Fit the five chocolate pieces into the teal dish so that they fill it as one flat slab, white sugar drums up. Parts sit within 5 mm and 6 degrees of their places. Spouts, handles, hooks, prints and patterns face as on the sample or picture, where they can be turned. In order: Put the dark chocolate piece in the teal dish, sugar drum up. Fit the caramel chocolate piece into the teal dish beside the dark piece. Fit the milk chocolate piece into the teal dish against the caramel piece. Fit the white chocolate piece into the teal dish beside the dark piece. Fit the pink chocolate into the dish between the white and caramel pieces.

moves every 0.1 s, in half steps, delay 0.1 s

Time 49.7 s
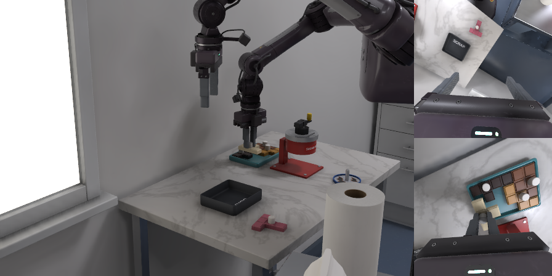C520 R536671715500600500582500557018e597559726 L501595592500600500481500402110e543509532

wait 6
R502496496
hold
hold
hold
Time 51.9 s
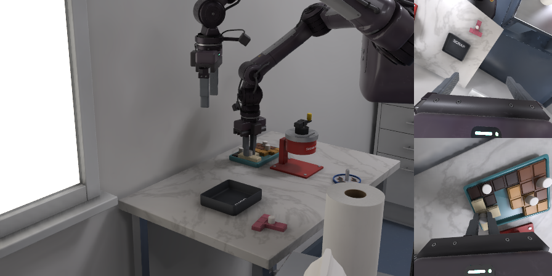C520 R536679715500600500581500558018e594562724 L501595593500600500481500402110e543509532

R503508498
R500502497
hold
hold
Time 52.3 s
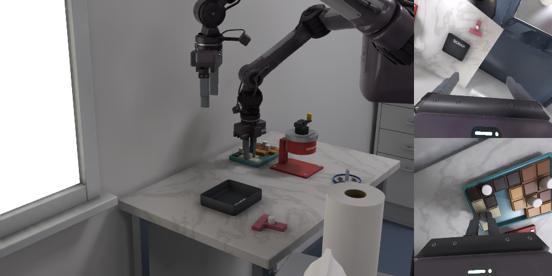C520 R537681715500600500581500558018e593563723 L501595592500600500481500402110e543509532

hold
R502498499498500501510
hold
hold
hold
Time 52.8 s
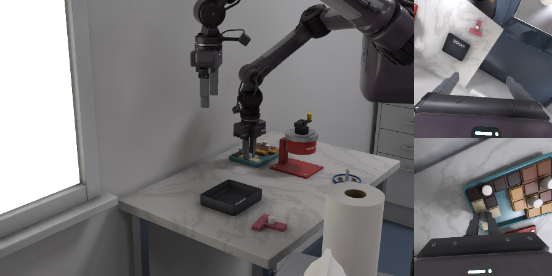C520 R536681715500600499581501558020e593563723 L501595592500600500481500402110e543509532

hold
hold
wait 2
R502486496
R501474492502500499508
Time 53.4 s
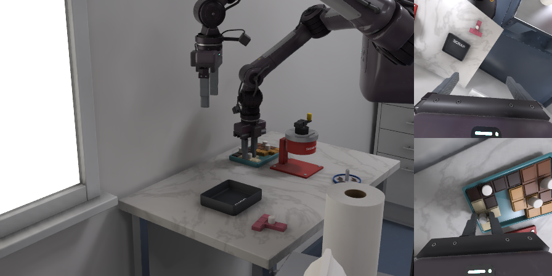C520 R537680715500600499581501558028e594562724 L501595593500600500481500402110e543509532

R502466486502498499500
R505466476500496500500
R504468459500492500500
R505472441500488500500
